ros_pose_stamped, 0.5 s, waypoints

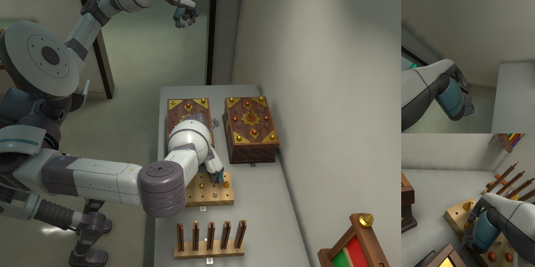R 706 -86 45, 0 0 -100, 42 -91 0, 5, tips 24 39 133, 27 74 135, 9 54 83. L 622 557 376, -1 0 -100, -77 -64 1, 10, tips 24 -37 133, 26 -79 135, 9 -54 93. Base. Camera 587 -807 1130, 6 66 -74, 100 -6 2
right_pose: {position: {x: 0.7061, y: -0.0857, z: 0.0446}, orientation: {x: 0.976, y: 0.218, z: 0.000, w: 0.002}}
right_gripper: {position: 0.0047}
right_thumb: {thumb_x: 0.0236, thumb_y: 0.0390, thumb_z: 0.1331}
right_index: {index_x: 0.0266, index_y: 0.0743, index_z: 0.1352}
right_middle: {middle_x: 0.0085, middle_y: 0.0539, middle_z: 0.0834}
left_pose: {position: {x: 0.6225, y: 0.5570, z: 0.3755}, orientation: {x: 0.906, y: -0.423, z: -0.003, w: 0.002}}
left_gripper: {position: 0.0096}
left_thumb: {thumb_x: 0.0240, thumb_y: -0.0366, thumb_z: 0.1330}
left_index: {index_x: 0.0264, index_y: -0.0792, index_z: 0.1350}
left_middle: {middle_x: 0.0088, middle_y: -0.0540, middle_z: 0.0930}
base: {forward: 0.0000, left: 0.0000, turn_left: 0.000}

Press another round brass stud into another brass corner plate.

right_pose: {position: {x: 0.6811, y: -0.0666, z: 0.1201}, orientation: {x: 0.976, y: 0.218, z: 0.000, w: 0.002}}
right_gripper: {position: 0.0000}
right_thumb: {thumb_x: 0.0253, thumb_y: 0.0527, thumb_z: 0.1266}
right_index: {index_x: 0.0291, index_y: 0.0615, index_z: 0.1287}
right_middle: {middle_x: 0.0086, middle_y: 0.0549, middle_z: 0.0796}
left_pose: {position: {x: 0.6227, y: 0.5569, z: 0.3754}, orientation: {x: 0.906, y: -0.423, z: -0.003, w: 0.002}}
left_gripper: {position: 0.0103}
left_thumb: {thumb_x: 0.0241, thumb_y: -0.0358, thumb_z: 0.1332}
left_index: {index_x: 0.0260, index_y: -0.0792, index_z: 0.1350}
left_middle: {middle_x: 0.0088, middle_y: -0.0540, middle_z: 0.0933}
base: {forward: 0.0000, left: 0.0001, turn_left: 0.000}
